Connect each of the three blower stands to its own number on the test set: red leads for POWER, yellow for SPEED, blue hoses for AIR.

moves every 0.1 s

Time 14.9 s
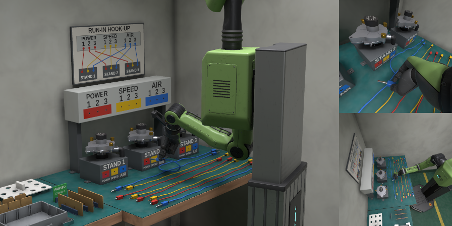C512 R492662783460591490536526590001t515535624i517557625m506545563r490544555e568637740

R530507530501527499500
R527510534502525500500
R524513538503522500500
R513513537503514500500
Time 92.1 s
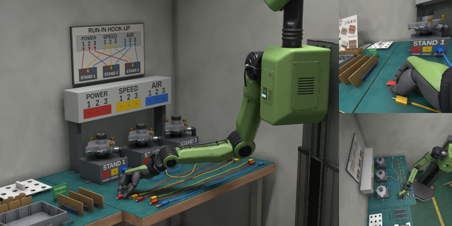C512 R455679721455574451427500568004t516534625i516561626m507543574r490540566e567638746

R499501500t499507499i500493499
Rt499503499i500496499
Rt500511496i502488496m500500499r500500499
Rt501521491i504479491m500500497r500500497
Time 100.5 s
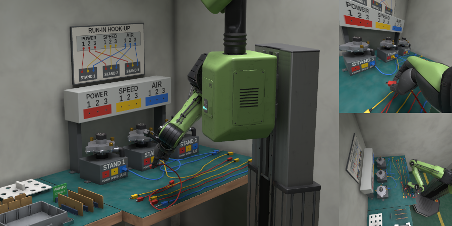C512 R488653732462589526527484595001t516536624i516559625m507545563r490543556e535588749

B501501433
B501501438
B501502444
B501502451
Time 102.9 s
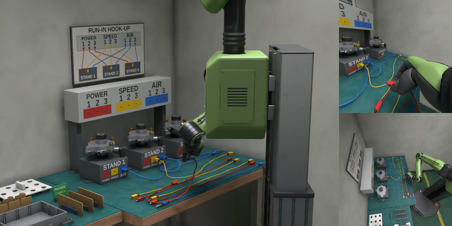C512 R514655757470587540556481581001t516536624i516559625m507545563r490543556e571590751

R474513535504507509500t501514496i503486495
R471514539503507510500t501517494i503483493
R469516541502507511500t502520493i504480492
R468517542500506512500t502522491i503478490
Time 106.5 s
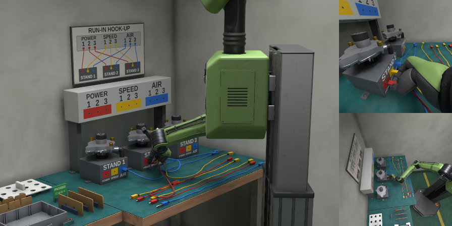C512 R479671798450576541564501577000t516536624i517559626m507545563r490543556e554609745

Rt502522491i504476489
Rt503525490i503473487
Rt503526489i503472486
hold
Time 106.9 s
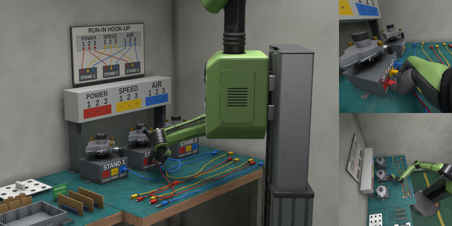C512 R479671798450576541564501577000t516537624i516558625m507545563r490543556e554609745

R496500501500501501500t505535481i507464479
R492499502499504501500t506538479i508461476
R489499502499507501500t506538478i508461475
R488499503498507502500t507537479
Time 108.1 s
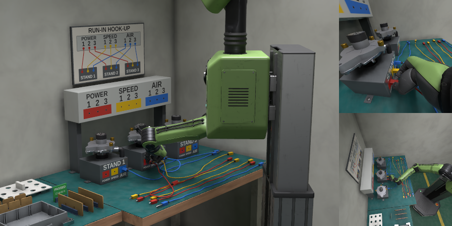C512 R476671799455577546576506565000t512543622i515563626m507545563r490543556e545615741

R493499504500498501500
R498500503501496500500
R501500502501495500500
R502500501501495500500
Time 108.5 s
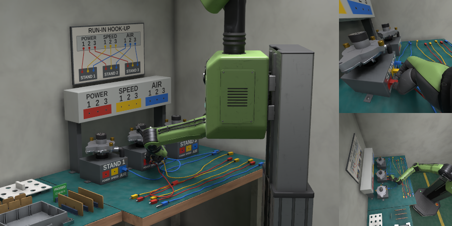C512 R476671799454576545573504568000t513542622i515563626m507545563r490543556e547613742

R502501500501495500500
R502500500
R501500500t506532482i509458478
Rt504525487i507465484m500501499r500501499
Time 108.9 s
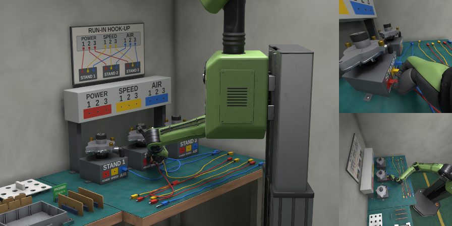C512 R477671799452576544571504571000t514542622i515563626m507545563r490543556e549612743

Rt502518492i505472489m500501498
Rt501510496i502485495m500500499
Rt500503499i500500499m500499501r500499501
R499500499t500501499i500503500
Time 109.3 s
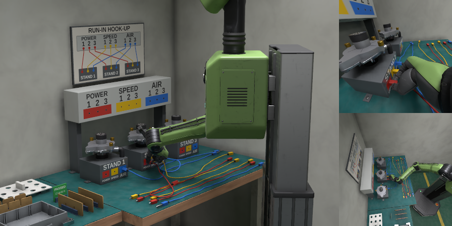C512 R477671799452576544571504571000t514539623i515563626m507545562r490543555e549612743

Rt500500499i499503500
Rt500498500i500503500
Rt500498500i500503500
Rt500498500i500502500
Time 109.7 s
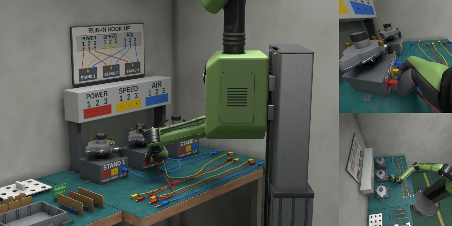C512 R477671799452576544571504571004t514537623i515567626m507545562r490543556e549612743

Rt500498500i500499500m500500501
R501498498t501495501i500497500m500499505r500498505
R504493496501501499500t501494501m500499506r500497506
R510487492503501498500t501495501m499499507r500498506
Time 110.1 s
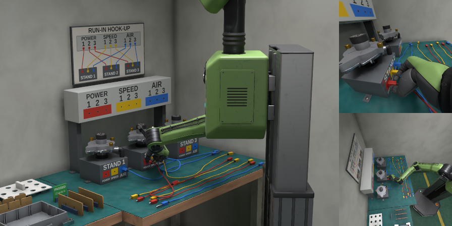C512 R478669798453576545571502570007t514532623i515565626m507543568r490540561e550611743

R517482485505500496500r500500504
R523480480505498491500t500498501m500500505r500500503
R526481477505495483500m500500502r500500503
R528483477503493476500m500500502
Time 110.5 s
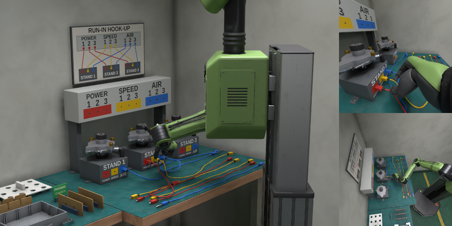C512 R489661789465580549566484573009t514530624i515565626m506543573r490540565e557604747

R529486477502492473500m500501502
R529489477501491472500
R529491478499490473500
R527493480499491476500
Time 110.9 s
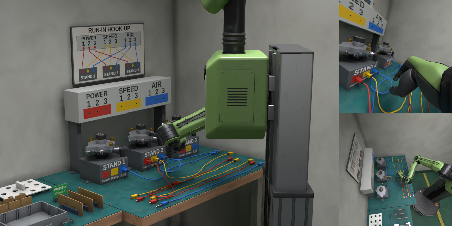C512 R501657780489587548547462580010t514529625i515565626m507544574r490540566e562598750

R524495482498493479500
R520497485498495484500
R515498489499498491500
R510498493500501496500
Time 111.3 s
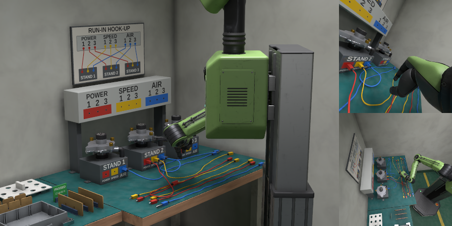C512 R512655774507588546530454584010t514529625i515565626m507544574r490540566e564594751

R505499497
R501500499
hold
hold
B500500503
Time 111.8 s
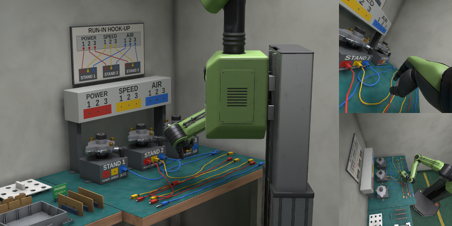C512 R513655773508588546531454583010t514529625i515565626m507544574r490540566e565595751

B500500515
B500500533
R498500499 B500500549
B500500559
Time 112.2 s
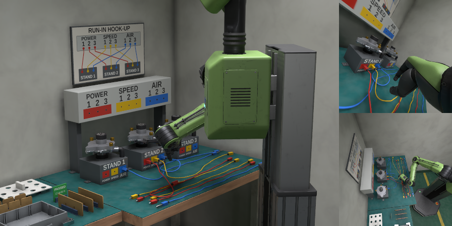C512 R497655767503589546521454586010t514529625i515565626m507544574r490540566e554595751

B500500563
R500499500500499500500 B500500560
B500500551
R500500500500500500500 B500500538
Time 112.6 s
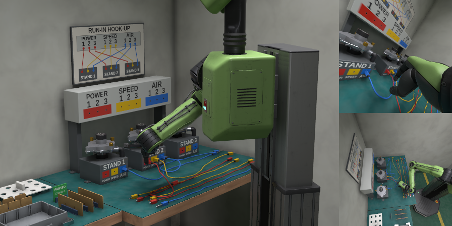C512 R475655754494588546505454589010t514529625i515565626m507544574r490540566e533594748

R501500500 B500500521
hold
R502500501
R501500500500500500500
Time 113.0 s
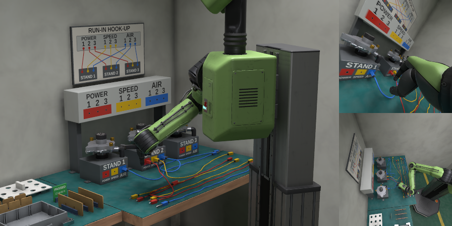C512 R472655753493588546504454589010t514529625i515565626m507544574r490540566e529594747

hold
hold
R505500499500498498500
R509501499500496496500
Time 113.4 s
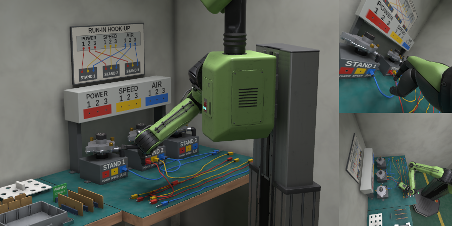C512 R473655752494588546502454589010t514529625i515565626m507544574r490540566e529594747

R511501499501494491500
R512501498501493486500
R513502497501491481500
R514503498501489478500
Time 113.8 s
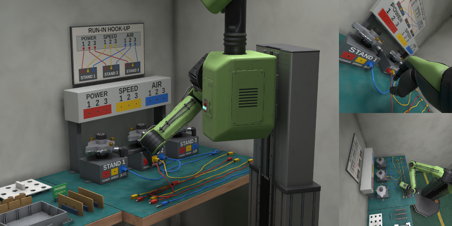C512 R480656752509587548479454586010t514529625i515565626m507544574r490540566e530591749

R514503498500488475500
R515504497500489474500
R516506497499490474500
R517507497499490474500
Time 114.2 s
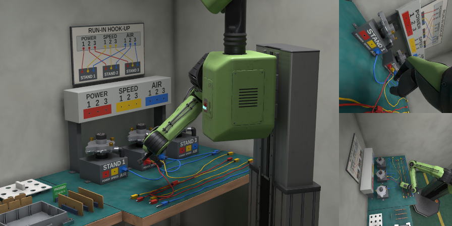C512 R488658751534578552449468580010t514529625i515565626m507544574r490540566e532591749

R518508497498491474500
R519510497497492476500
R521515498496495483500
R523520498495499491500
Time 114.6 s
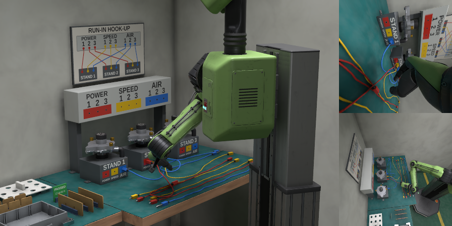C512 R497663751551568553435490575010t514529625i515565626m507544574r490540566e537593747

R516519499495501497500
R507515499496501500500
R502508499
hold
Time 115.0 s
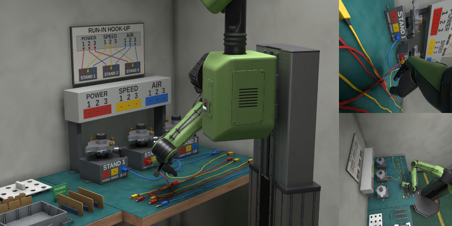C512 R501668750552569549435494576010t514529625i515565626m507544574r490540566e541595746

hold
R500500500
hold
R499500500
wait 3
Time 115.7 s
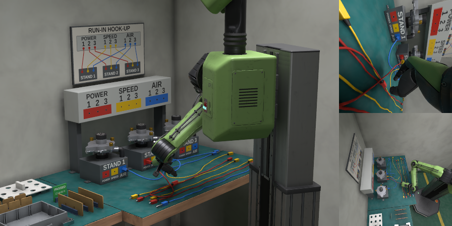C512 R500668750552570549435494576010t514529625i515565626m507544574r490540566e541595746

R500503501500501499500
R500507503499501499500
R501512505499502499500
R502516507498503499500
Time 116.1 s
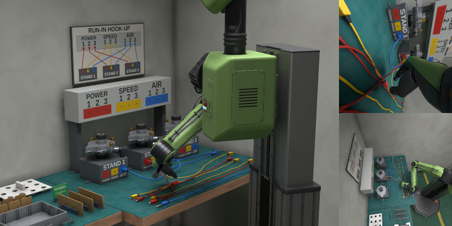C512 R501671752554569548437496578010t514529625i515565626m507544574r490540566e542598745

R503518507498502499500
R502517506497502499500
R502513504
R502508502
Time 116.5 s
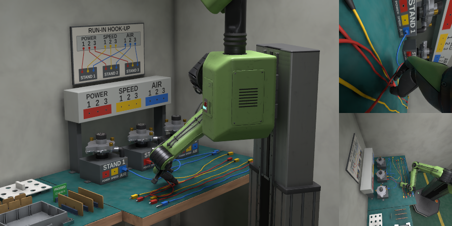C512 R502678754557570544440500580010t514529625i515565626m507544574r490540566e543602742

R501504501499500501500
R500501500
R500500500500500500500
hold
hold
